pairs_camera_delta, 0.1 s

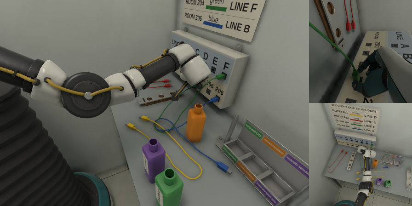R 185 -80 682, 61 32 72, -49 -56 67, 10, tips 15 29 124, 15 65 126, 7 43 74, -10 40 66, -22 39 59. Base. Camera 442, -2 -80 -60

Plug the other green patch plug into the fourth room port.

position x=+0 y=-1 z=+0 grip=-4 thumb thumb_x=+0 thumb_y=+5 thumb_z=+0 index index_x=+1 index_y=-6 index_z=+0 middle middle_x=+0 middle_y=+0 middle_z=-1 ring ring_x=+0 ring_y=+1 ring_z=+0 little little_x=+0 little_y=+0 little_z=-1 | base forward=+0 left=+0 turn_left=+0.0
